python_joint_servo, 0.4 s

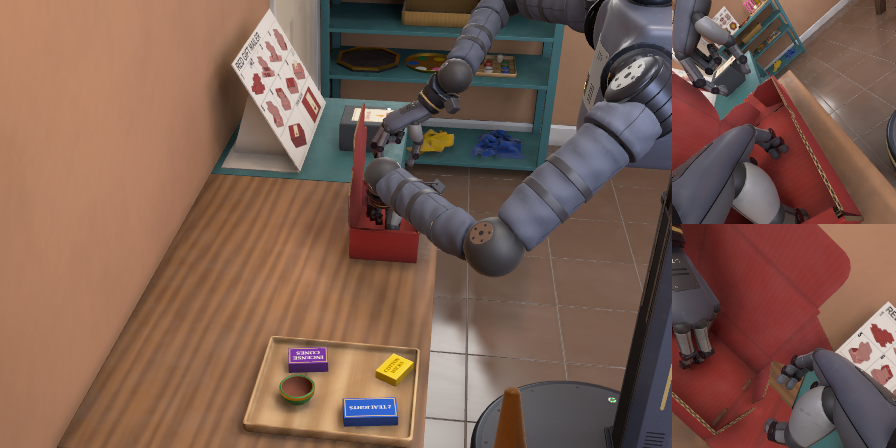R joints 77 55 -105 124 26 -59 80, 483 -170 902, 7 2 -100, 98 19 8, 45, tips 15 17 124, 24 76 125, 7 77 125, -10 40 66, -21 39 60. L joints 44 27 -65 89 74 -60 -42, 474 13 817, 1 -1 -100, -3 100 -1, 72, tips 15 -2 124, 24 -90 125, 6 -88 125, -10 -40 66, -21 -39 59. Torso joints 734. Base. Camera 361 1552 1763, 13 -85 -51, -99 -15 0
right.servo_j([1.347, 0.965, -1.838, 2.167, 0.455, -1.026, 1.397])
right.gripper.move(0.045)
right.move_thumb(0.015, 0.017, 0.124)
right.move_index(0.024, 0.076, 0.125)
right.move_middle(0.007, 0.077, 0.125)
right.move_ring(-0.010, 0.040, 0.066)
right.move_little(-0.021, 0.039, 0.060)
left.servo_j([0.775, 0.467, -1.130, 1.549, 1.298, -1.045, -0.739])
left.gripper.move(0.072)
left.move_thumb(0.015, -0.002, 0.124)
left.move_index(0.024, -0.090, 0.125)
left.move_middle(0.006, -0.088, 0.125)
left.move_ring(-0.010, -0.040, 0.066)
left.move_little(-0.021, -0.039, 0.059)
torso.move(0.734)
base.move(0.000, 0.000, 0.000)

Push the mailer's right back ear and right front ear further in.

right.servo_j([1.349, 0.963, -1.838, 2.159, 0.463, -1.021, 1.391])
right.move_index(0.024, 0.077, 0.125)
left.servo_j([0.764, 0.466, -1.131, 1.528, 1.307, -1.035, -0.765])
left.gripper.move(0.057)
left.move_thumb(0.014, -0.007, 0.125)
left.move_index(0.024, -0.089, 0.125)
left.move_middle(0.006, -0.091, 0.126)
left.move_little(-0.021, -0.039, 0.060)
torso.move(0.733)
